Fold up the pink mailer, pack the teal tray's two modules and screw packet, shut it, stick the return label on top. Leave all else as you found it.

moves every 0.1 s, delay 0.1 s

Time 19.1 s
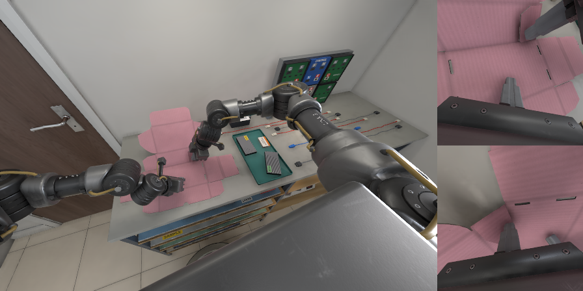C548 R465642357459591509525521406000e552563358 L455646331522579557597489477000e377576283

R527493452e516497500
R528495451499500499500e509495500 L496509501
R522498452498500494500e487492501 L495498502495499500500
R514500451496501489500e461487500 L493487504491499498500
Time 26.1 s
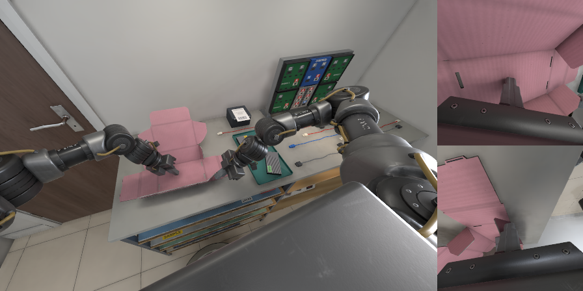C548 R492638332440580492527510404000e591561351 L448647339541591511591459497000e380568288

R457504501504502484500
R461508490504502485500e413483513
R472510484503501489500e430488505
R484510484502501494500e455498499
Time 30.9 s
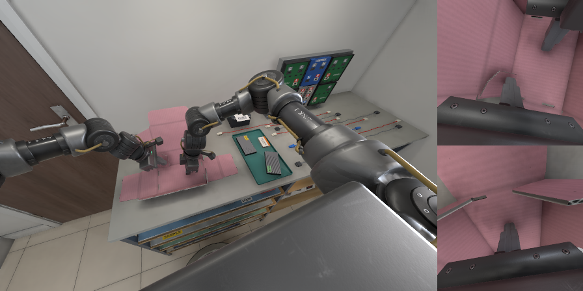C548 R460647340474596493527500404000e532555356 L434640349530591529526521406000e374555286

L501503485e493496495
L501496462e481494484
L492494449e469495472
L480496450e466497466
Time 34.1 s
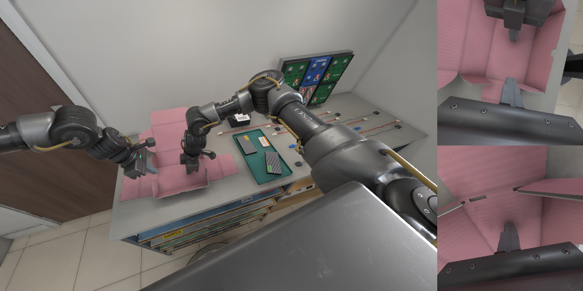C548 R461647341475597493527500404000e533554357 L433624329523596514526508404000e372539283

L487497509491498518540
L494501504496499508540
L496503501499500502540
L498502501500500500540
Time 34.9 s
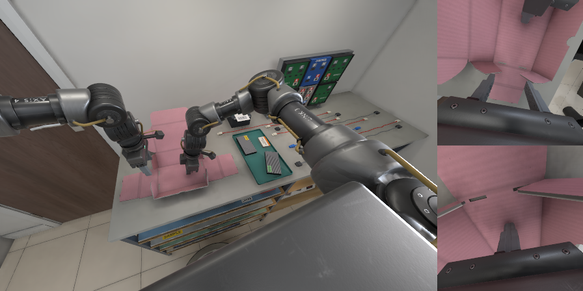C548 R461647340475596493527500404000e533554357 L427622332499600502527502404071e386530292

hold
hold
L499501502499500500500
hold
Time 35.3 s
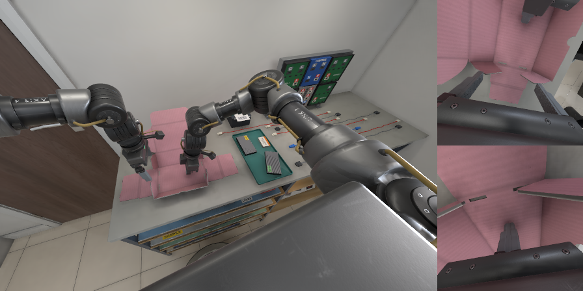C548 R461647340475596493527500404000e533554357 L427622333499600502527502404110e386530292

hold
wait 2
L499502503
L499503504
L499503504
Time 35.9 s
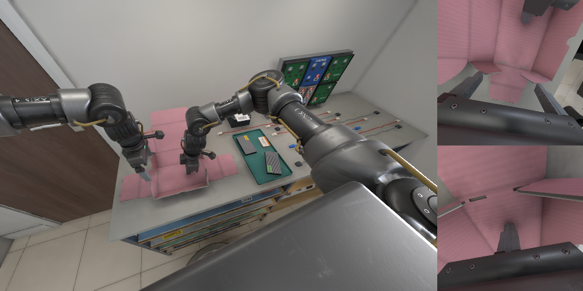C548 R461647340475596493527500404000e533554357 L427622333499600502527502404110e387530293

hold
hold
L498502502499500500500
L497505501493500498500
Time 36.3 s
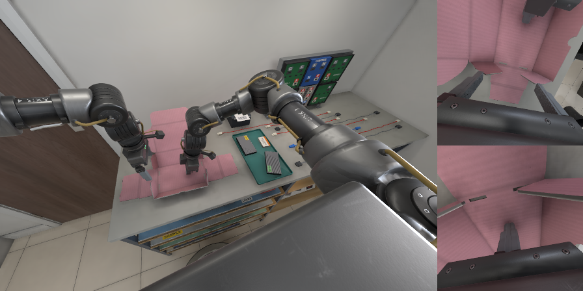C548 R461647340475596493527500404000e533554357 L427622333499600502527502404110e387531293

L495508502488501497500e512500507
L495512504490501497500e514500508
L497514506495500498500e510502506
L500512499
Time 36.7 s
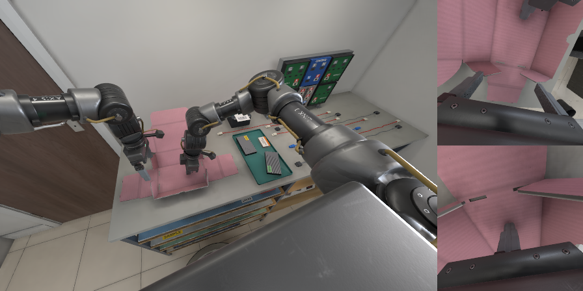C548 R461647340475596493527500404000e533555357 L426625333503599490526490404110e390531295

L502507493501500501500
L501509492505500502500
L500511497509500502500
L499509500507500501500
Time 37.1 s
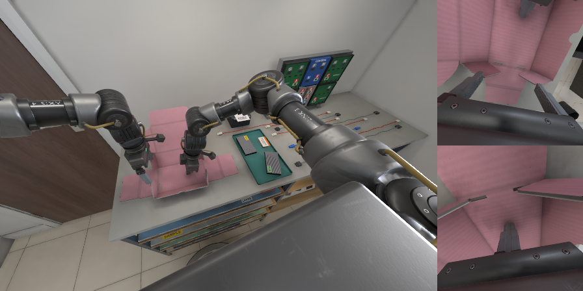C548 R461647341475596493527500404000e533555357 L426627331500600496527496404110e389532295

R501508501 L500507501502500500489
R506488503 L502508502
R514466505500498499500 L504509503500500500473
R528455509502489499500e528462505 L505509501
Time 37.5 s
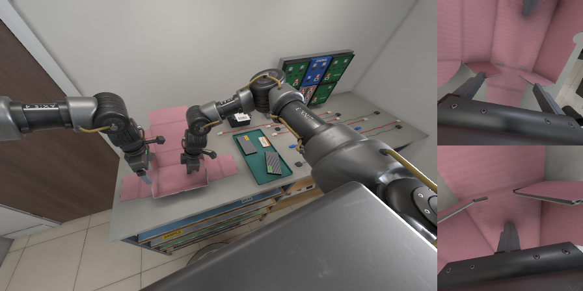C548 R463644340475597493527500404000e534554356 L427628331500600500527500404095e388532293

R542462511503479498500e535462504 L504509499500501500478
R551473512504474498500e541469502 L503510499
R554480513504473498500e543475500 L502509501
R555490511504475497500e544483499 L502510500
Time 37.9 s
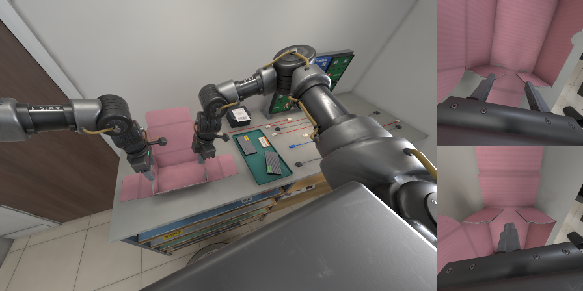C548 R479630345480598492553504415000e547540358 L428629331499600501526501403065e388533294

R552497510503477497500e541489498 L501512500
R541505509503475497500e528495498 L500514499
R531510509504471497500e514497498 L499515499
R525515510505467497500
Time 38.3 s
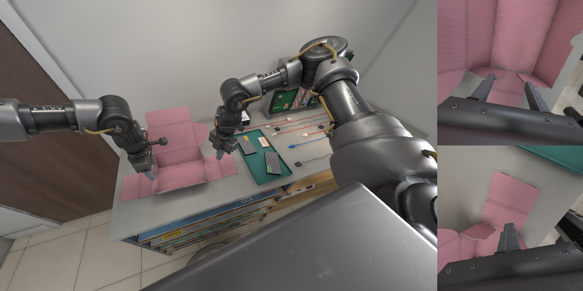C548 R498629349486599491579506439000e562535358 L428629332499600501526501403064e388533294

R524518511505466496500 L498515499
R526520512505466496500
R528521512506466496500
R528520512506466497500
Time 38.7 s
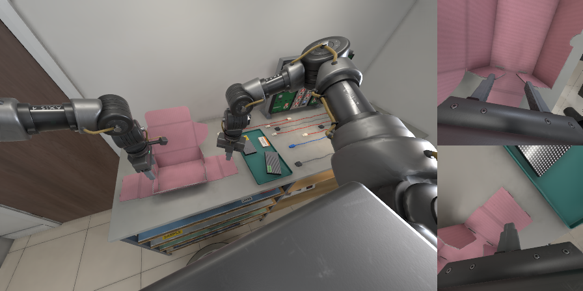C548 R509635352494600494598504482000e565535358 L428629332500600501526501403064e388533294

R526520512505467497500e514512500
R520518510504474497500e511514500
R513517507503483498500 L498515499498500500500
R505517504501492499500
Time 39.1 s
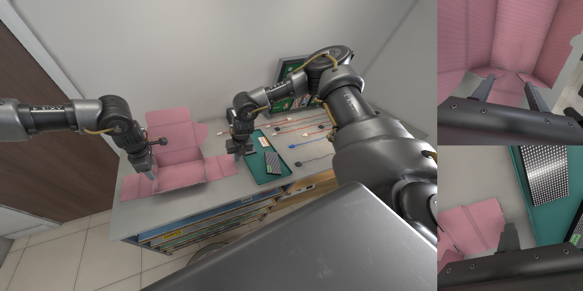C548 R519643356500600499598501522000e569540358 L428629332500600501526502403064e388533294

R500518502
R494513500
R489506499500500500500
R489501500
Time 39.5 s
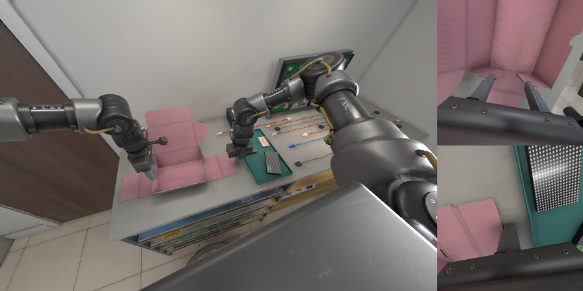C548 R519648356500600500596500526000e569544358 L428629332500600501526501404064e388533294

hold
hold
R495500502
R495498502
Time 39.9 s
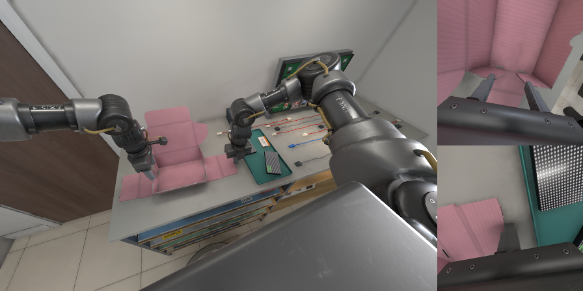C548 R517648356501600500596499526000e567544359 L428629332499600501526501404064e388533294

R494495502499499503500
R494492502498500507500
R493488502496500513500
R491485501495500518500
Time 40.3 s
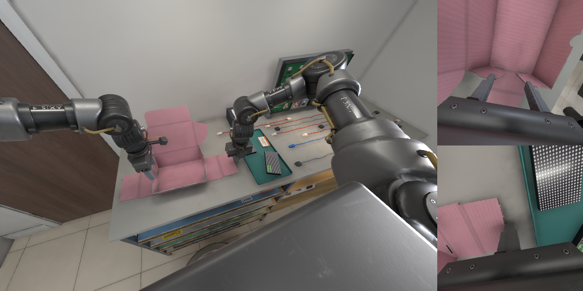C548 R517646356496600499596505527000e570544358 L428629332499600501526501404064e388533294

R488481500495500520500
R485478499494500521500
R482478498494500521500e539501486
R480482498494500520500
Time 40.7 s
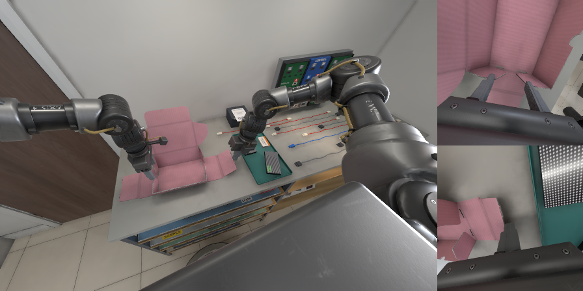C548 R514638355470595491591531525000e587544354 L428629332499600501526501404064e388533294

R478490497494500520500
R477499497495500520500
R479508497495500520500
R482511498495501517500
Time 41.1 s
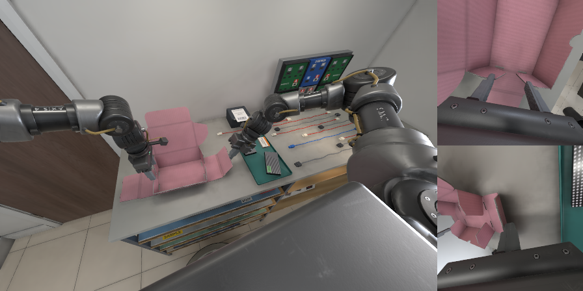C548 R507635353446583485580556523000e597549349 L428630332500600501526501404064e388533294

R483514496499502510500
R480513494503503502518
R481502494506504498500
R483488496508506497536 L497515499499500500490
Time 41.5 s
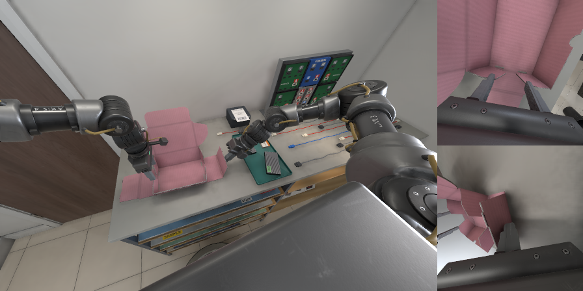C548 R501640351437576487574564521004e599557348 L428630332499600501526501404064e388533294

R483482497509507498500
R481483497509506499526 L497516498498499500478
R477487495508505498500e479491511 L498515499
R473490494508505497500e468492514 L498513500499499500491
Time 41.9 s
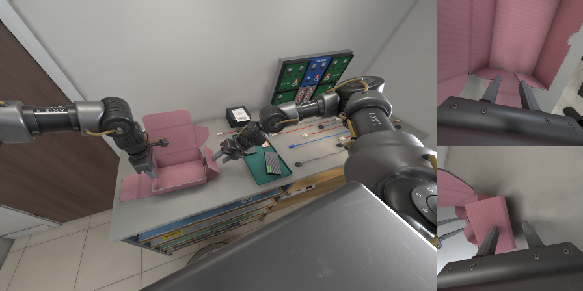C548 R495633349438578502577560522052e596555349 L428631332500600500526501404039e388534294

R468495493508505496500e456490518 L498513500
R464497492508504494494e442489519 L499512500500500500484
R465500492508503492500e432484518 L499515500503500501500
R468502493507502489500e425481514 L501513501506500501500
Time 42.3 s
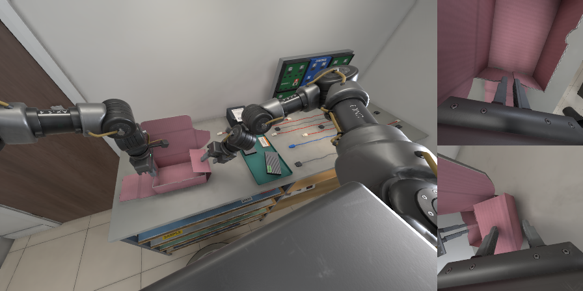C548 R482630345443581514581553523050e580550356 L428633331499600501527501404010e389535294

R479507497508502485500e424479507 L501511500505500501500
R489511503509502483500e425479501
R495518509510502482500 L500510500500500500500
R497522513511502481493
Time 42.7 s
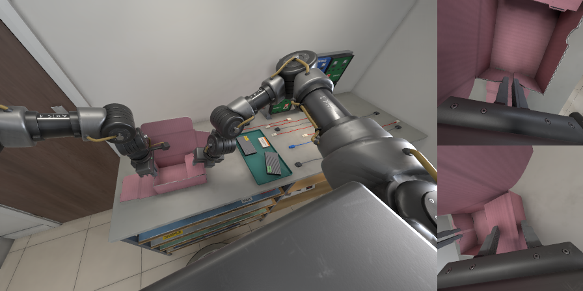C548 R475633344460588526591534526046e551543359 L429634332498600507527508404009e388536294

R498520514510502482500
R499518513509501483494
R500516513508501486500
R500514512507500490490
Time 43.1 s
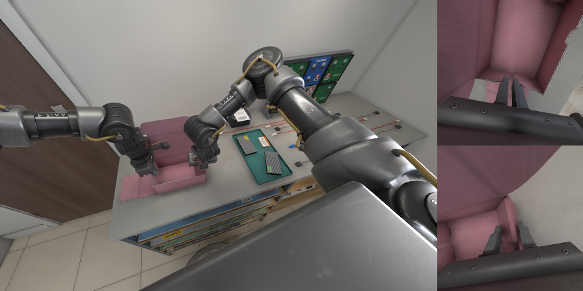C548 R475639349482590539596508527034e527540355 L429633332498600508527508404009e388536294

R502508510505500495480
R503504509504500499490
R505503511504500500490
R505503510503501499490
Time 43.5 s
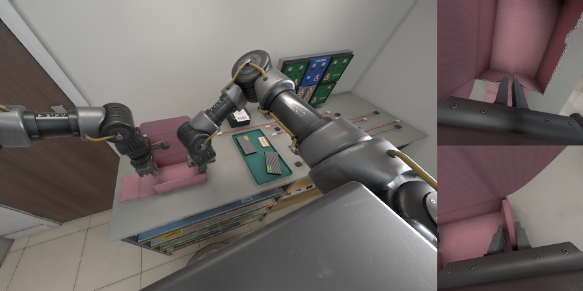C548 R475641351486589544596502527022e520542353 L429633332498600508527508404009e388536295

R505502509502501498490
R503502506501501498491
R502502505501501498493
R501502504501501499495
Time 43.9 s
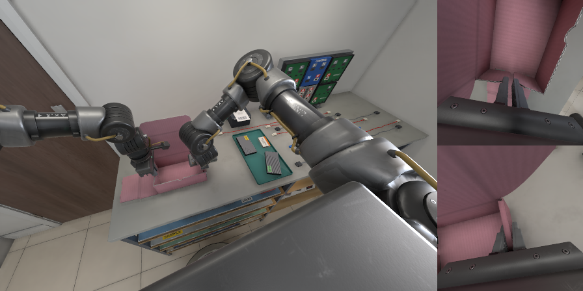C548 R476641353486588546596501528010e521542353 L429633332498600508527508404009e388536294

R500502504501501499495
R500502504500502499495
L499510499
hold
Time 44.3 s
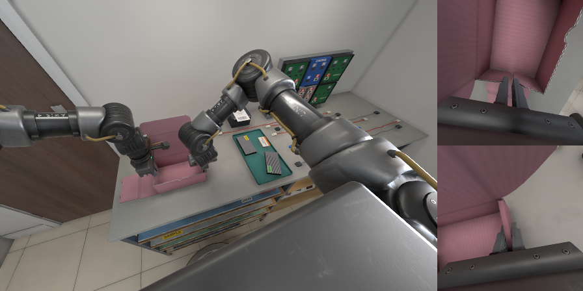C548 R476641353486587546596500528009e521541353 L429633332498600508527508404009e388536294

hold
R500509504500502500507 L499509499
R500516505501502500500 L499507499
R500522505
R500523505501502500507e493516499
R501519504
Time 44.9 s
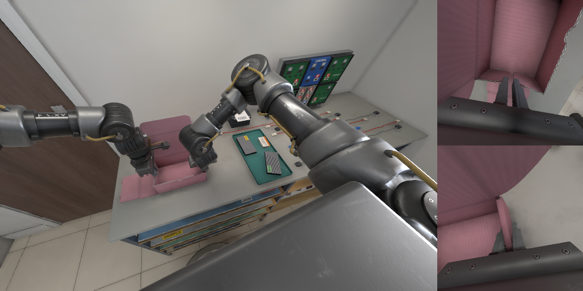C548 R476644353486588546596500528010e520544353 L429633332498600508527508404010e388536294

hold
hold
hold
R500511506 L492493497498505500497
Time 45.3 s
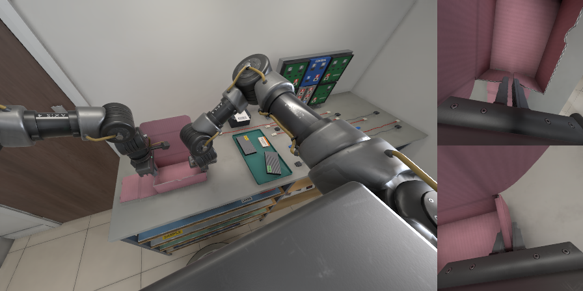C548 R476645353487589544596501528010e521544354 L429633332498600508527508404010e388536295

R500507506 L484480493498512501500
L473480489498523501497
R500507506505501501500 L465490486498532501500e473483478
L460502485498537500497e472491477
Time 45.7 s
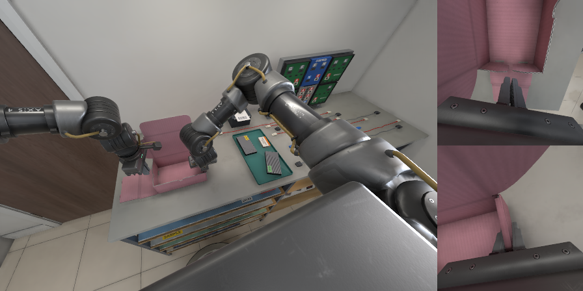C548 R476644352487589544596500527010e521544353 L422627328498600506505506400007e383530290

L460509488498538501497
L465514491498538501500
L470516494498538501500
L470519494498537501500
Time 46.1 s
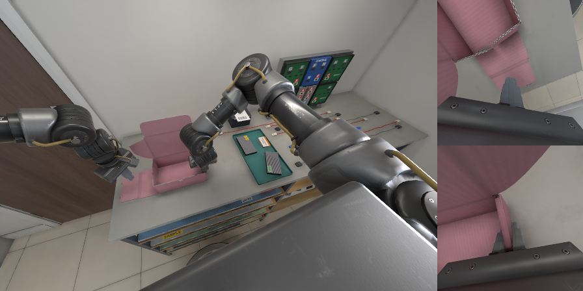C548 R477645353487589544596500528010e521544353 L407630323500600504455504411000e373529282

L467522494498538501500e484513488
L467523494498538501500e484516488
L467523494499537501500e483522487
L473520496499530501500e487519490
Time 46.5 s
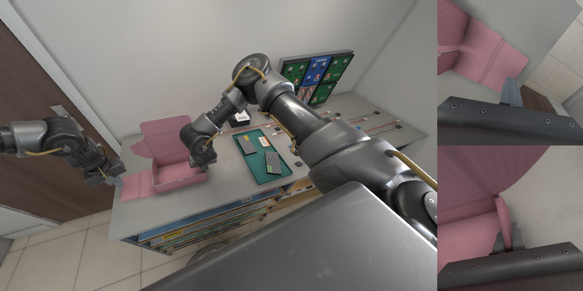C548 R477644353487589544596500528010e521544353 L395638320501600501416501446000e368533277

L481519497499522501500e491518493
L490520499499512501500e496520498
L497520501e496518499
L504514503500501500500
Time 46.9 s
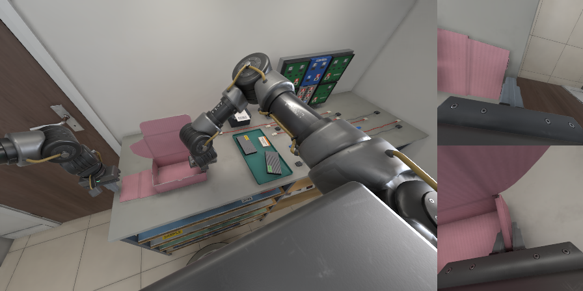C548 R476644353487589544596500528010e521543353 L388646318500600500405500470000e363541274

L509506505
L508502504
hold
hold
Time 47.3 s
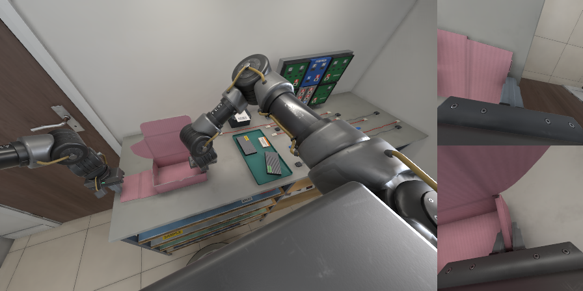C548 R477645353487589544596500528010e521544353 L390649319499600500405499470000e365545276

L504500504
L503498505
L504495506501501496500
L504492505502501493500
R499507505 L505489504504500487500
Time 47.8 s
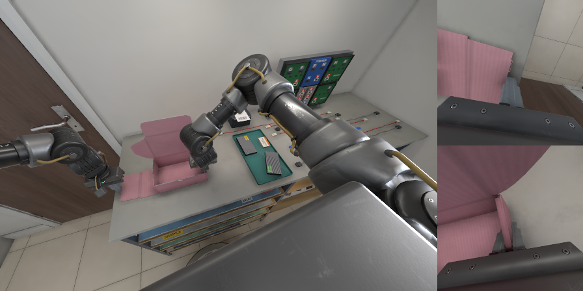C548 R477645353487589544596500527010e521544353 L389648320500600500405500470000e364544276

L507485503505500482500
L509481504506500480500
L513477506506500479500
L516478507506500480500
